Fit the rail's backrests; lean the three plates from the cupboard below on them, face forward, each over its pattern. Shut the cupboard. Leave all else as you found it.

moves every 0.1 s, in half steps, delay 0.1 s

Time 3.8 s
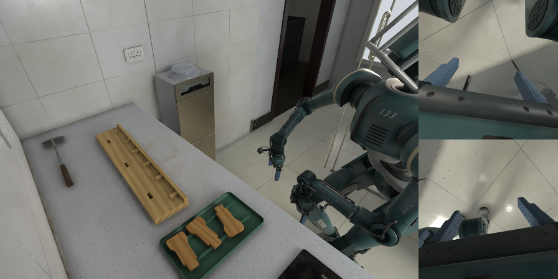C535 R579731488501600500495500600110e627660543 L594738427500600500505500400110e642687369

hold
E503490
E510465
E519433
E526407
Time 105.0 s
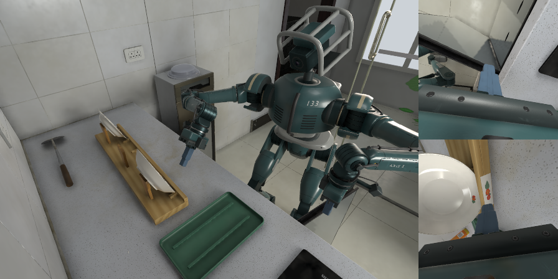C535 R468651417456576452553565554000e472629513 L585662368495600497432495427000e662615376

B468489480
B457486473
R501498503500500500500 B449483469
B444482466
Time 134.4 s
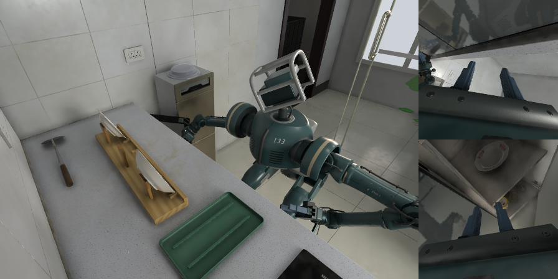C535 R440714530428564474484521597029e544704573 L567696404407464505526425439050e656661366

R453522531502522503500
R434532542503530505500
R426536548504534507500
R421538551502536508500
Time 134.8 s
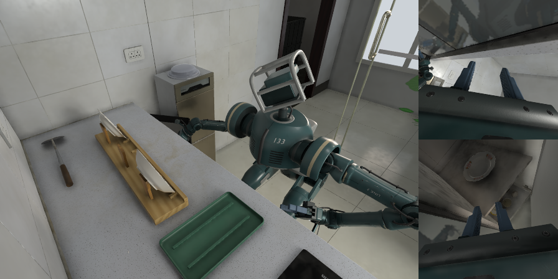C535 R429719537423562488500519598029e539709570 L567696404407464505526425439050e656661366

R418536550502536508500
R417538549498538508500
R419540543492538507500
R420542538484538504500
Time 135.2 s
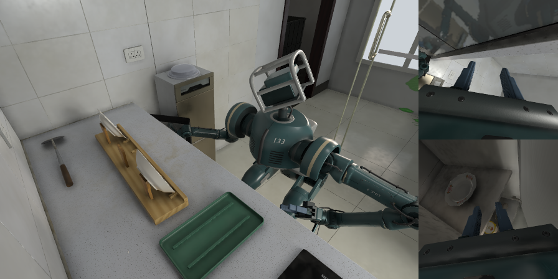C535 R412727547419558510526520594029e527717562 L567696404407464505526425439050e656661366

R419542532477538504500
R416544522467540502500e420518439
R417544512459538500500
R425542496444536499500
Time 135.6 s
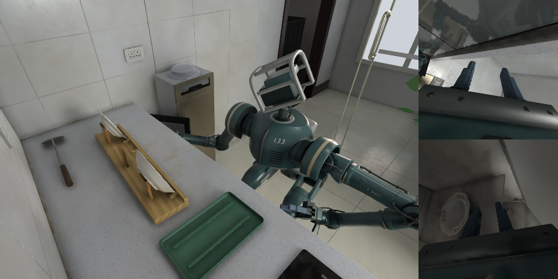C535 R394737554423560521551538577029e511723549 L567696404407464505526425439050e656661366

R438538475433532499500
R451532461427528497500
R460526454426522495500
R472520447427516497500
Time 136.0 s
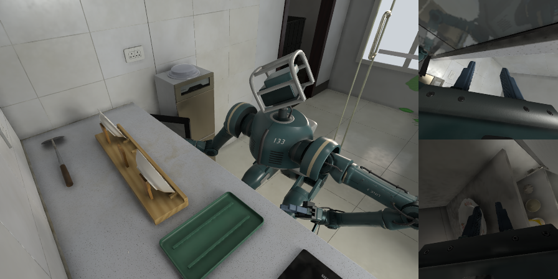C535 R381745548428569506565566537029e495722536 L567696404407464505526425439050e656661366

R483516441432510501500
R493512438441500513500
R501508440456488527500
R509506458481478540500
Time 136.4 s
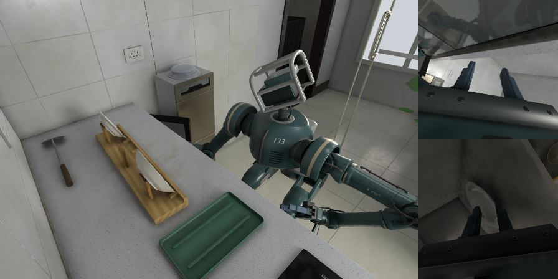C535 R378748535424561477562578500029e490722528 L567696404407464505526425439050e656661366

R513504479504474548500
R514502492515476542500
R510500497513482532500
R504498500508490518500
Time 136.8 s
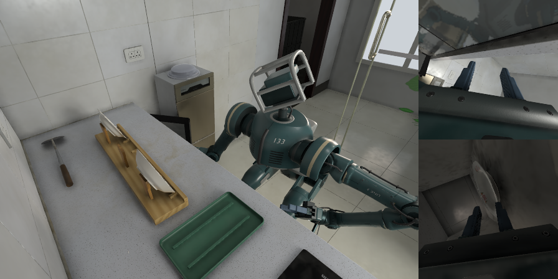C535 R380749531415536463535593510029e498727527 L567696404407464505526425439050e656661366

R502500499
hold
hold
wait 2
R489522492
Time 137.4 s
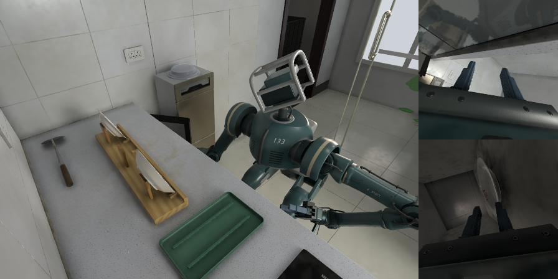C535 R381749531414533461530595513029e499727528 L567696404407464505526425439050e656661366

R475542484
R469544481
R468534484
R469526485
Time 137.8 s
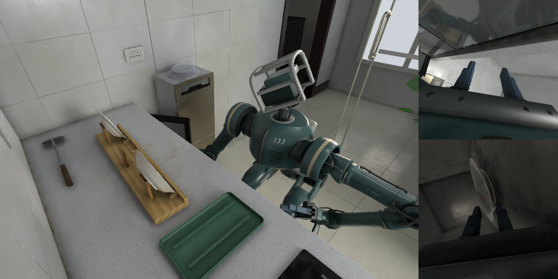C535 R375756528414532461530595513029e494725526 L567696404407464505526425439050e656661366

R470516487
R469512485
R473510488
R483506491
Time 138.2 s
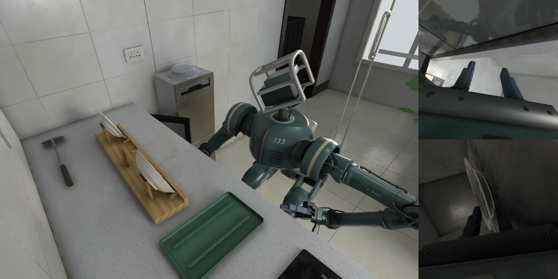C535 R368760524414532461530595513029e483718524 L567696404407464505526425439050e656661366

hold
hold
R500502500500500500472
hold
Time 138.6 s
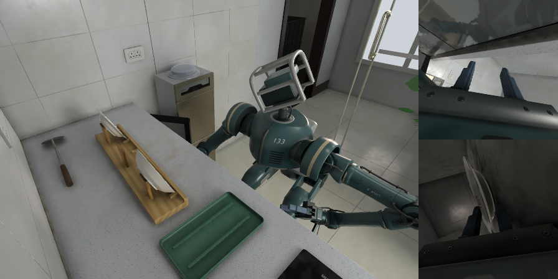C535 R367760524414533461530595513028e482717524 L567696404407464505526425439050e656661366

hold
hold
hold
hold
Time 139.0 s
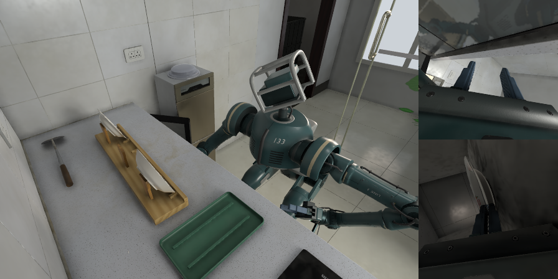C535 R367760524414532461529595513004e482717524 L567696403407464505526425439050e656661366

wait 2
R503502501
R501488502
R500470500
R498456501
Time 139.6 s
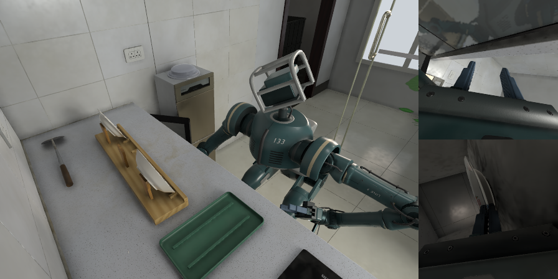C535 R367760524414533461530594513004e483718524 L566696404407464505526425439050e656661366

R500454500
R500470500
hold
hold
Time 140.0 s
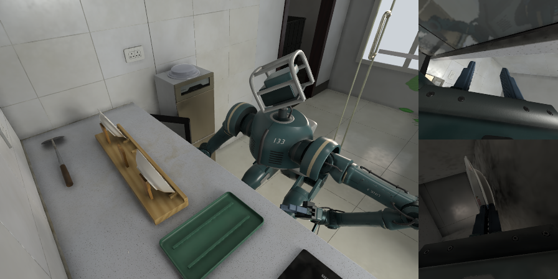C535 R367752524414534461531594513004e485719524 L566696404407464505526425439050e656661366

hold
hold
R508486514515502506500
R518476531534504508500
R528466546551504508500
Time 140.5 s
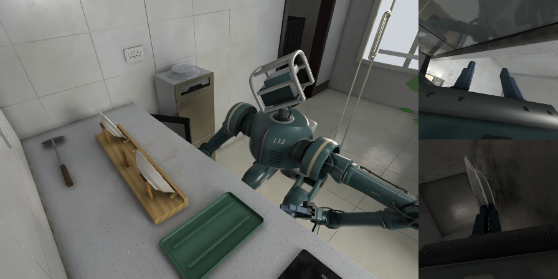C535 R368751525414535463530594518004e487720525 L566696404407464505526425439050e656661366

R533458555564504508500
R537450562570502507500
R537448562571500504500
R538448564572500498500
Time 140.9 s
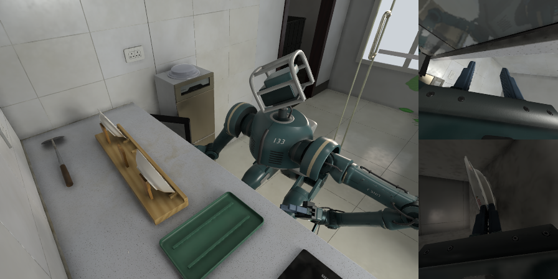C535 R375743537412544484528577557004e497725531 L566696404407464505526425439050e656661366

R537450562570498495500
R529458552557498495500
R521470537541498495500
R511484519522500499500
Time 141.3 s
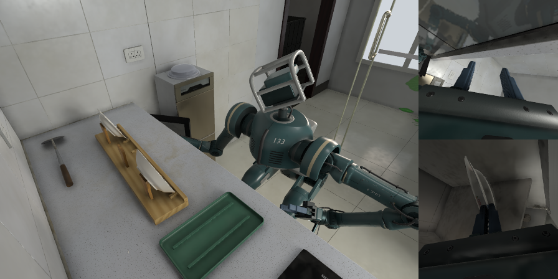C535 R383733549414550507530539587004e502725539 L566696404407464505526425439050e656661366

hold
hold
hold
B499500500
B498503500
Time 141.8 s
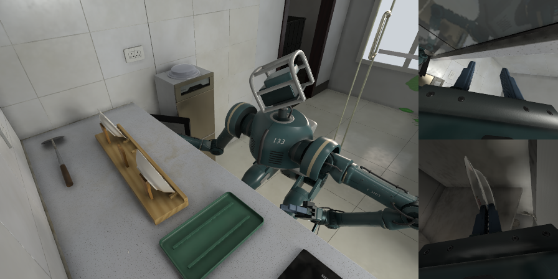C535 R384732552414550512530530590004e503725540 L566696404407464505526425439050e656661366

R500496500501500502500 B495509499
B491515498
B488521496
B485526496
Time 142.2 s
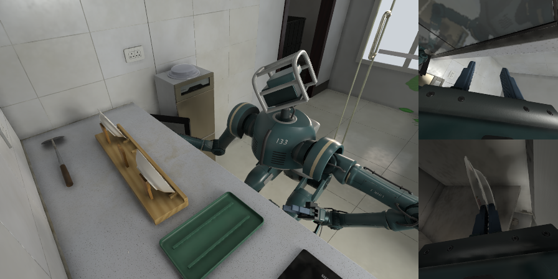C535 R388732551415550513531529591004e507725539 L570696402407464505526425439050e660661365

B483530495
B481532495
B480534495
B480535495
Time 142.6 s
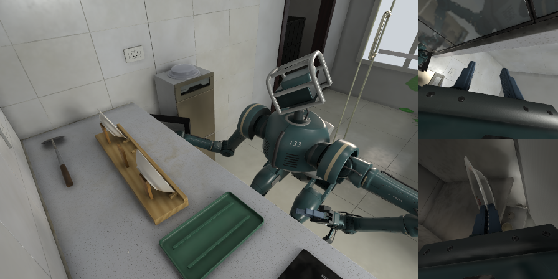C535 R403732549415550514532529590004e521725535 L583696398407464506525425439050e672661359

B480535494
R500498500 B481533495
B482530495
B485526496
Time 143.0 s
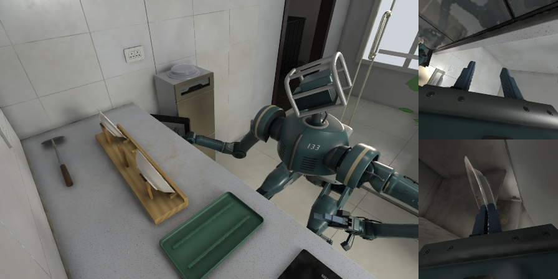C535 R422732546415550515534529590004e542725529 L599696391407464508524425438050e689661350

B487522497
B490517498
B494511498
hold
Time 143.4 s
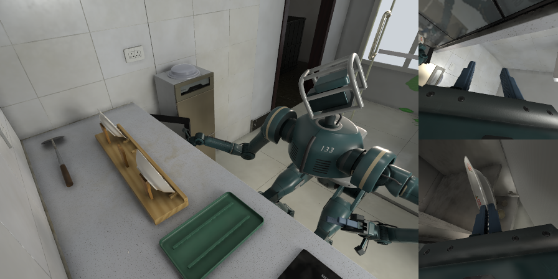C535 R432732544415550516534529589004e550725527 L608696388407464509523425438050e696661346

hold
hold
hold
hold
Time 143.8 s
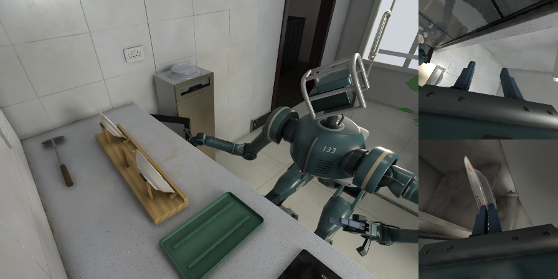C535 R433732544415550516535529589004e551725527 L609696387407464509523425438050e697661346

R527488502499502503500
R556476503
R579456514502496499500
R589440522506488494500
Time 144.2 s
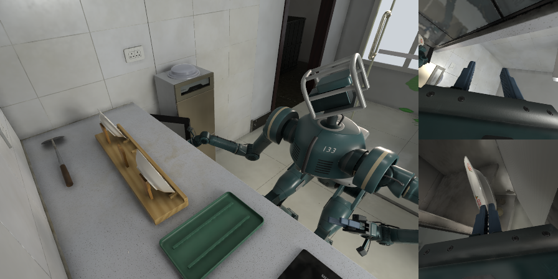C535 R441728544415551516535530589004e556726527 L609696387407464509523425438050e697661346

R588418516520472490500
R581402506530458488500
R574394498530452488500
R572392498524454490500
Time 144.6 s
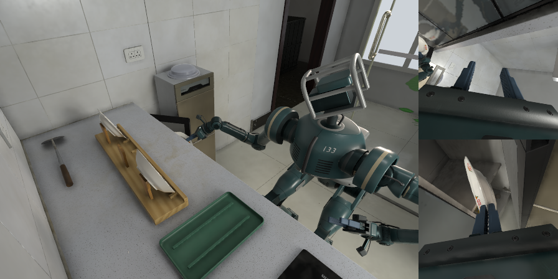C535 R459711547418557504514513598004e568720543 L609696387407464509523425438050e697661346

R566388499514458492500e495446553
R560384498504458495500
R554380492494460499500
R548376487488462500500
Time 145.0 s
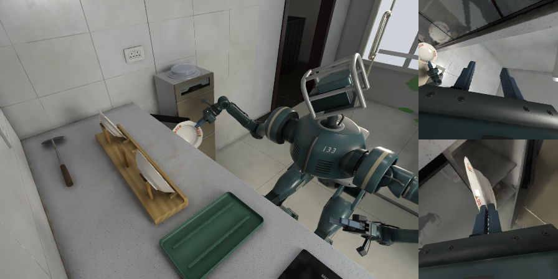C535 R473687546424563483482505598004e568708556 L609696387407464509523425438050e697661346

R537372477483462503500
R527372467483460506500e442434524
R516374454484458508500e448422526
R509374443486458508500e440418516
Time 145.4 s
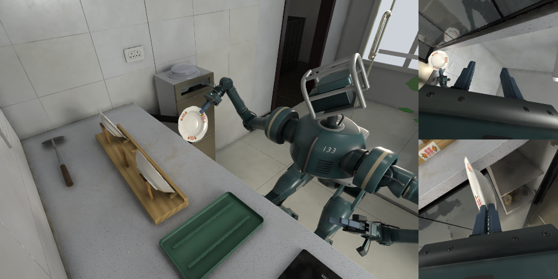C535 R481660540433559454454516587004e557695562 L609696387407464509523425438050e697661346

R499382434489458509500
R494384426492458510500
R487394423496458509500
R485398420498458508500
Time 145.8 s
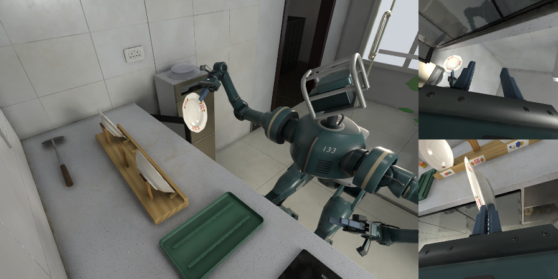C535 R480635525450552431427518567004e542677563 L609696387407464509523425438050e697661346

R484402418500458507500
R484408421500460507500
R485424434500468504500
R488446451499476503500
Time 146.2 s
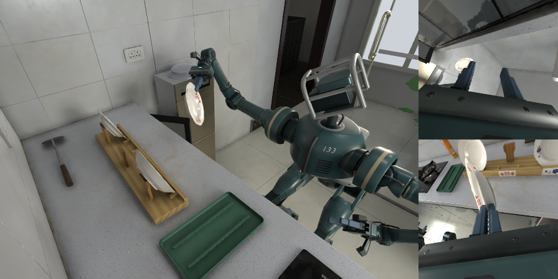C535 R477615507472551419409514540004e530655558 L609696387407464509523425438050e697661346

R496470474
hold
R500498500498500501500
R500498500
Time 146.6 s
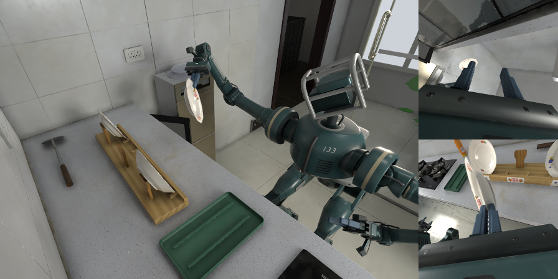C535 R476610503478551417407513533004e526646553 L609696387407464509523425438050e697661346

R500498500497500499500
hold
B500498501
B500495504
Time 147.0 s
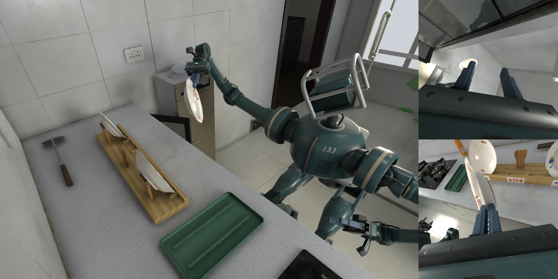C535 R476610502478551417407513533004e526646553 L609696387407464509523425438050e697661346

B500492507
B500489510
B500486512
B499483514
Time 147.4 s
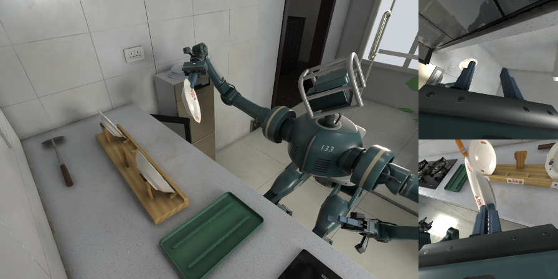C535 R472610502480551417406513531004e522646554 L608696390407464507525425439050e697661350

B499480517
B500477520
B500475522
B500472524
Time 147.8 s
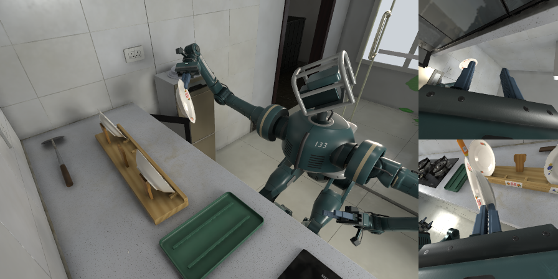C535 R465610501485551416404513526004e513646556 L606696396407464502528425440050e697661360

B499470526
B500468528
B500467528
B500465530
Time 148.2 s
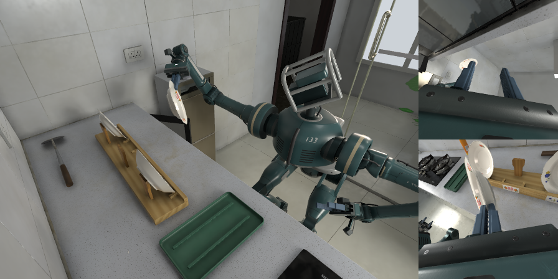C535 R454610499491551415403513518004e498646557 L603696406407464494533425442050e697661376

B499463532
B500462533
B500461533
B500461533
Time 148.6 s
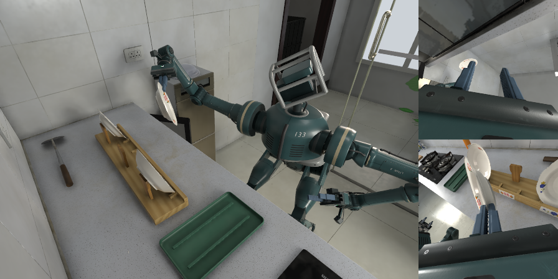C535 R441610495500551414401513508004e479646557 L598696417408464485538425446050e694661396

B500461533
B500460534
B500461534
B500461534
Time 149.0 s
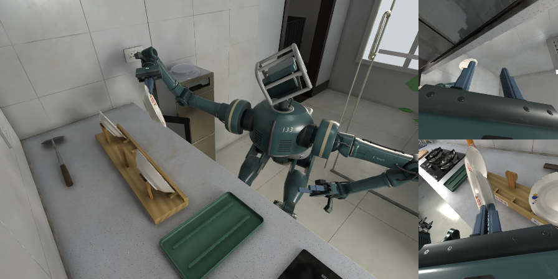C535 R427610489508551415401514498004e459646555 L592696428410464476544425450050e690661417

B500462533
B499463532
B499465530
B500467529
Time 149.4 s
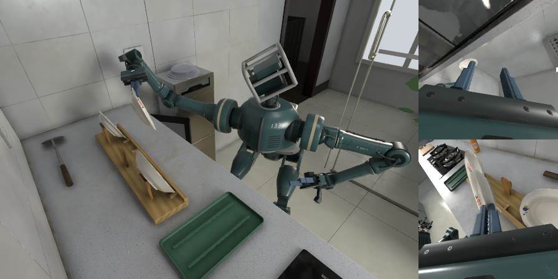C535 R415610483517551416402514488004e440646551 L585696438413464467548425455050e683661437

B500468528
B500469526
B500472524
B500475522
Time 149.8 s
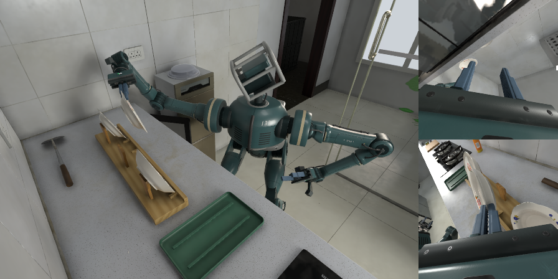C535 R405610476524551417403513480004e424646546 L578696445416464460552425459050e676661453

B499478519
B499480517
B500483515
B500485512
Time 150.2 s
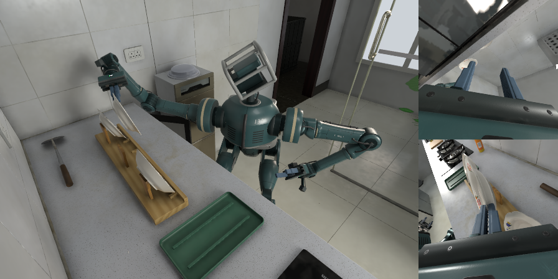C535 R399610471528551419404513475004e413646542 L574696450418464455554425462050e670661464

B500489509
B499492507
B500495505
hold
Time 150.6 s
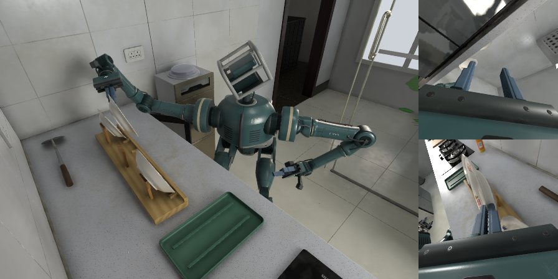C535 R396610469531551420405513472004e407646539 L571696453420464453555425463050e667661471

hold
hold
hold
hold
E510492
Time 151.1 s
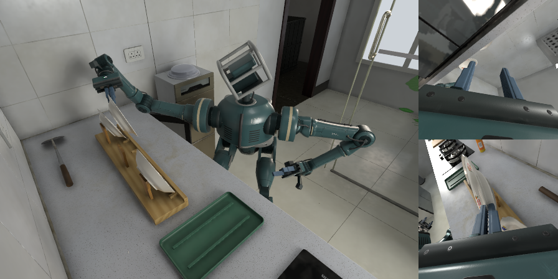C535 R396610468531551420405513472004e407646539 L571696453420464453555425463050e667661470

E535474
E565451
E586435
E588434
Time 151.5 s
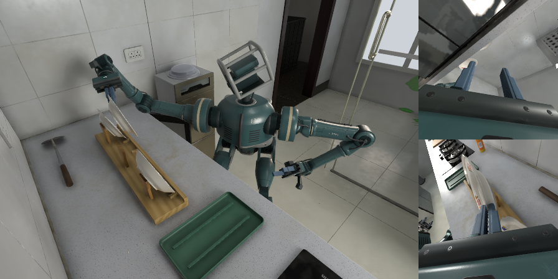C535 R396610468531551420405513472004e407646539 L571696453420464453555425463050e667661470

E566450
hold
hold
hold
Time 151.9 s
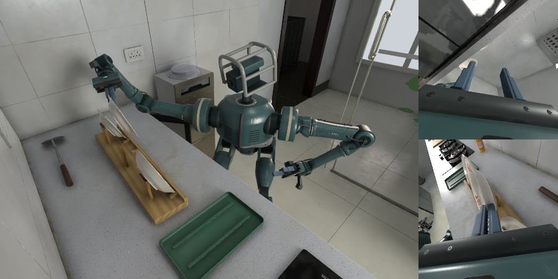C535 R396610468531551420405513472004e407646539 L571696453420464453555425463050e667661470

hold
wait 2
R501500498
R512510486499496506500
R524522470499492513500
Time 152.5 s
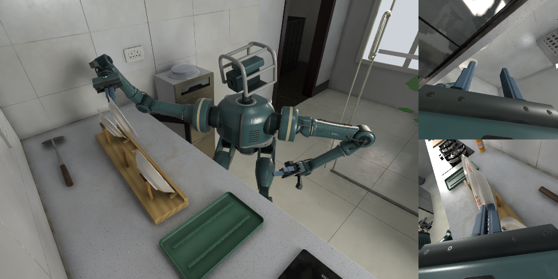C535 R396610468531551420405513472004e407646539 L571696453420464453555425463050e667661470

R531530453501488519500
R533534445504486521500
R531530446506486517500
R522522457505488512500
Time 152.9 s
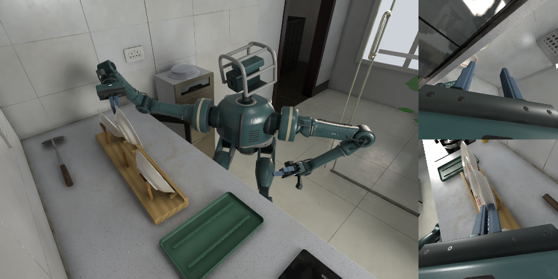C535 R403617458530558424407500463004e407647539 L571696453420464453555425463050e667661470

R512510479
R503502495
hold
hold
